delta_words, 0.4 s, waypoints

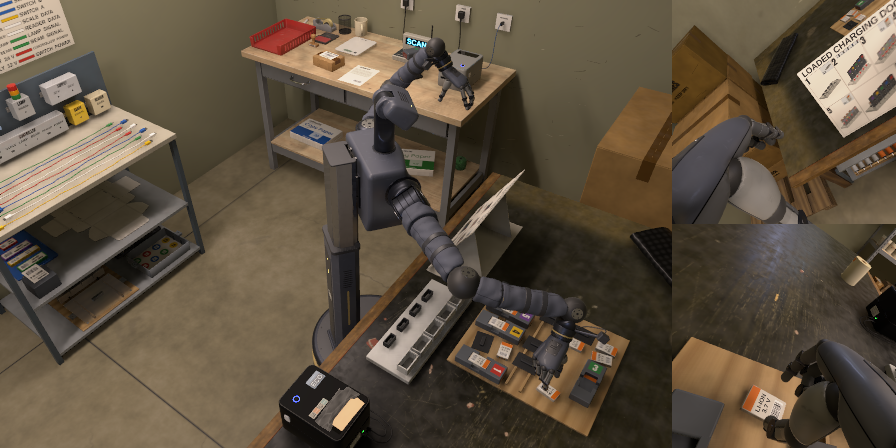R 570 1443 929, 9 99 -10, -73 0 -68, 28, tips 15 17 124, 15 77 125, 6 43 74, -10 40 66, -21 39 59. L 416 1107 1954, 0 100 0, -82 0 57, 96, tips 15 12 123, 21 -106 124, 4 -106 125, -13 -107 122, -28 -104 102. Base. Camera 2362, -3 66 75, 100 4 0

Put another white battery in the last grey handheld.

R right 2 down 34 near 1 tipright 1 open 1t500500500m500500500r500500500l500500500 L right 0 B500500500
